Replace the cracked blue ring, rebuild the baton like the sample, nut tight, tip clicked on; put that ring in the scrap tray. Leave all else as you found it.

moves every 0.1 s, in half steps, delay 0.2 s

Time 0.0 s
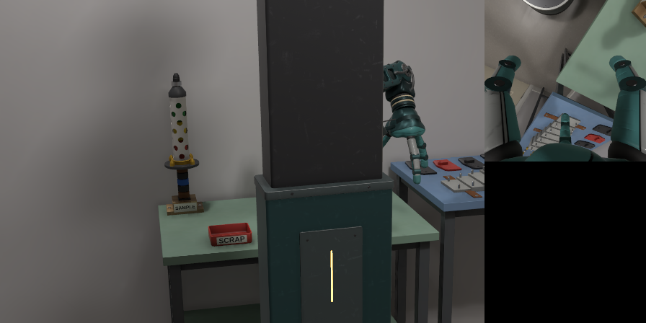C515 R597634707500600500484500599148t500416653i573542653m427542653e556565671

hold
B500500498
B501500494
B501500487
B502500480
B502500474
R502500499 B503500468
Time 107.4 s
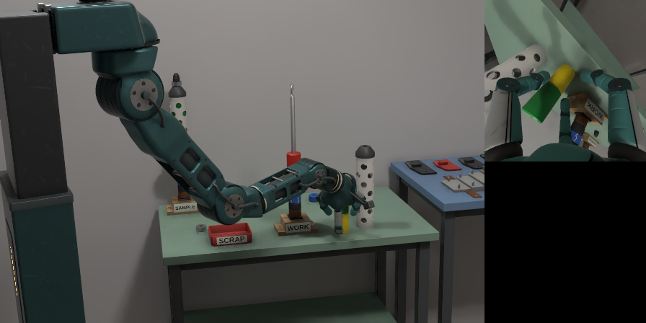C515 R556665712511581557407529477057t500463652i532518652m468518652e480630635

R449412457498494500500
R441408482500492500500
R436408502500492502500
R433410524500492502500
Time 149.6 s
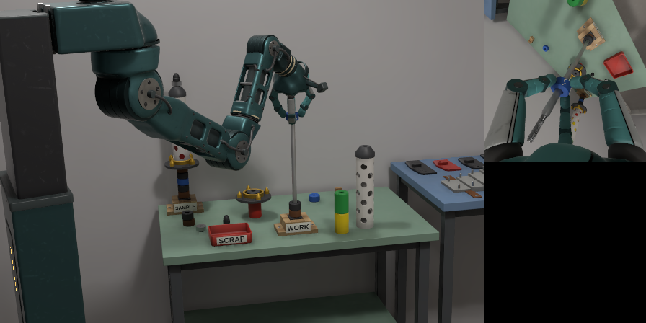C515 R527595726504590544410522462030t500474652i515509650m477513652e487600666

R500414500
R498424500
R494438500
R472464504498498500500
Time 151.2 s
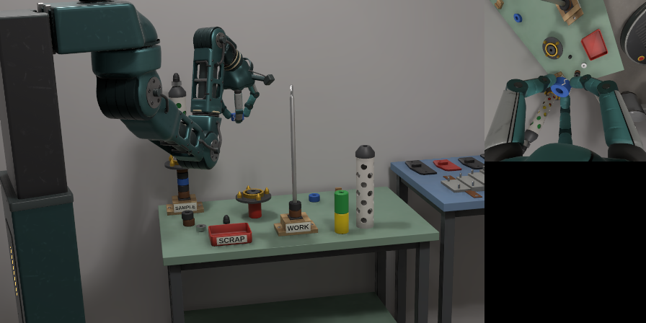C515 R488603723499595530420517443030t500474652i515509650m477513652e464612669

R445598482492490499500
R445598484492490501500
R445596482492488501500
R447596481492488499500
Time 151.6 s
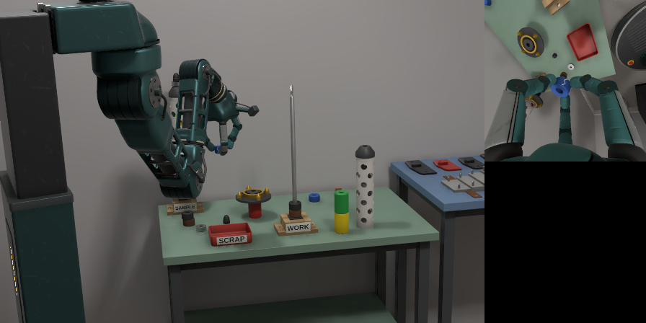C515 R477623720497597524424514436030t500474652i515509650m477513652e454626658

R445598482492488499500
R445598482490490499500
R445596482492490499500
R445596484492490499500
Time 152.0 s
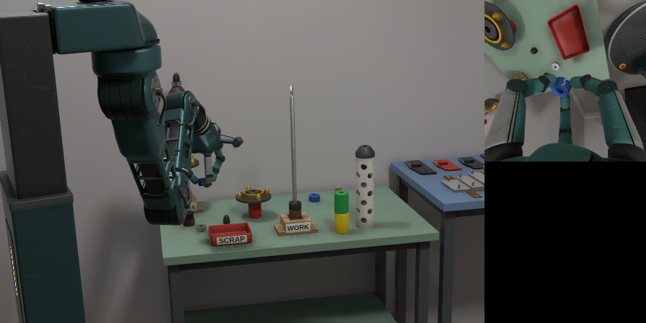C515 R465644716496598517430510429030t500474652i515509650m477513652e447635645

R449594483492490501500
R461582487494492500500
R475568492496494500500
R488550495
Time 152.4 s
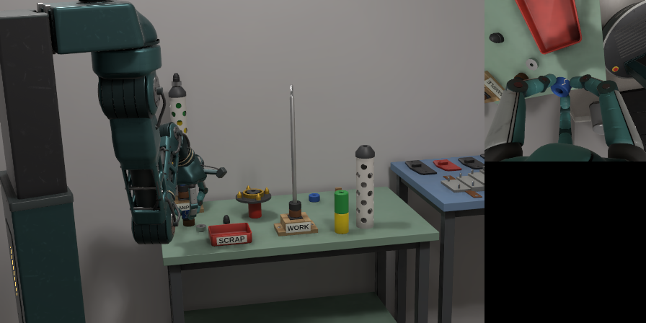C515 R454664712496599511436506424030t500474652i515509650m477513652e442640634

R496536498
R498526500
R500522500
R500514500
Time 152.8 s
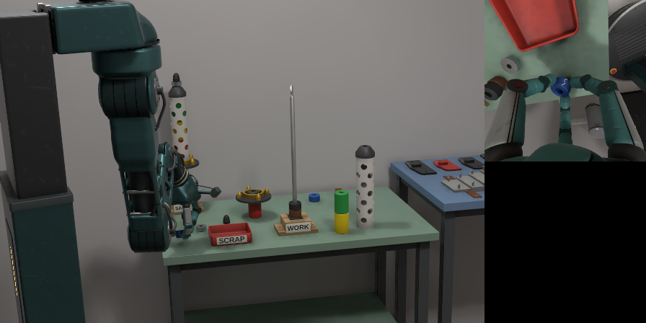C515 R452674711496599509437505422030t500474652i515509650m477513652e442641630

Rt500504499m506497498
Rt500501500m502499500
Rt500499500m499500500
Rt500499500i501501500m499501500
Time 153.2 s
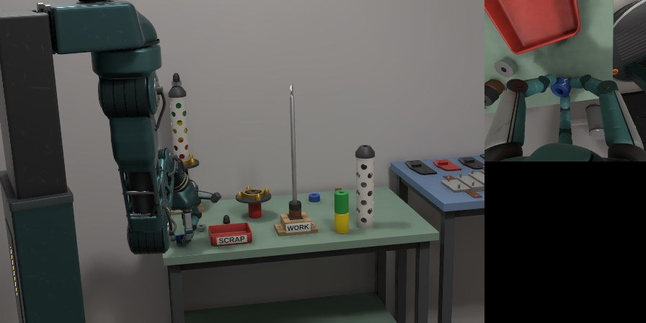C515 R452676711496599510437505422030t500474652i515509650m478513652e442642630

Rt500498500i502501500m498501500
Rt500498500i503502500m498501500
Rt500494500i508504501m495503500
Ri510506502
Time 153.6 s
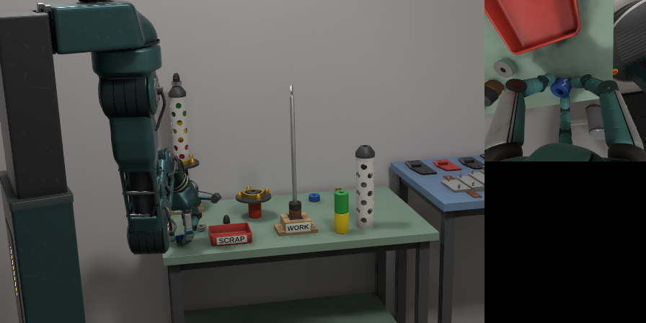C515 R452676711496599509437505422035t500471653i517510650m475514652e442642630

Ri509505502
Ri506504501
Ri504502501
hold
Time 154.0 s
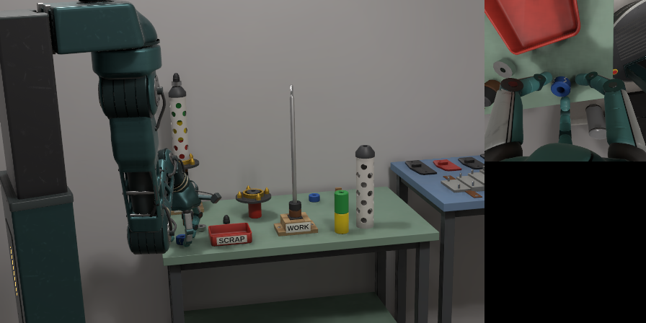C515 R452676711496599509437505422049t500466653i526515652m471517652e442642630

hold
R500480498502500500500
R497462492
R485450481506496504500
